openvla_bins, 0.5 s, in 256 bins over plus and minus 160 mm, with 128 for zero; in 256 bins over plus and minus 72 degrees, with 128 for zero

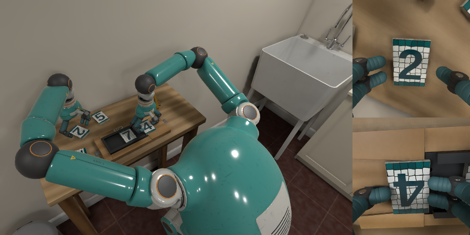R -131 42 913, -8 69 72, -79 39 -47, 42, tips 0 -33 131, 12 27 131, -12 27 131. L -414 48 871, -8 69 72, -39 64 -66, 63, tips 0 41 139, 12 -39 140, -12 -39 140. Base. Camera 715, 8 -70 -71

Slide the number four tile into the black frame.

118 133 122 128 128 128 56 128 128 128 128 128 128 128 128 128 128 128 128 128 128 128 126 128 128 128 128 128 128 128 128 128 128 128 128
